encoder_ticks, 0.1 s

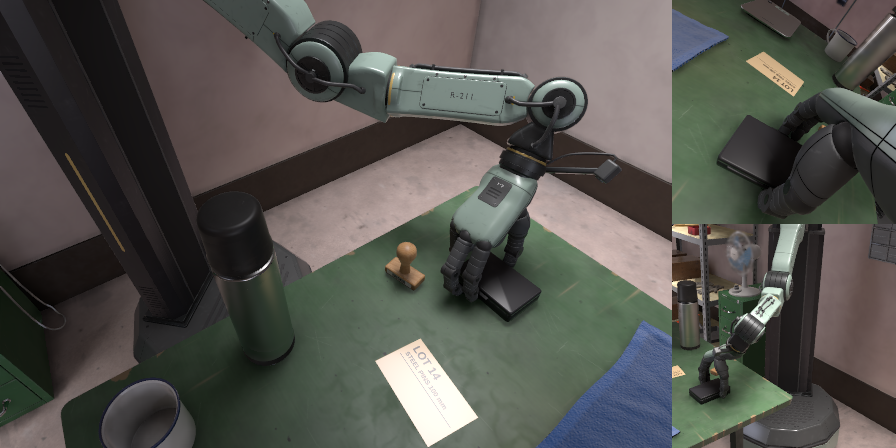R joints 9 45 47 -34 -107 123, 675 -221 21, 10 -7 -99, -70 -71 -2, 81, tips 20 9 149, 31 105 150, 8 113 149, -13 48 80. Torso joints 545. Camera 554 -683 550, -19 70 -69, 98 21 -6
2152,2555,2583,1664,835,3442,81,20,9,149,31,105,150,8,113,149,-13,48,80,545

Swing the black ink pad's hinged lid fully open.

2153,2551,2585,1673,843,3445,66,19,8,149,30,105,150,8,109,150,-13,48,80,545
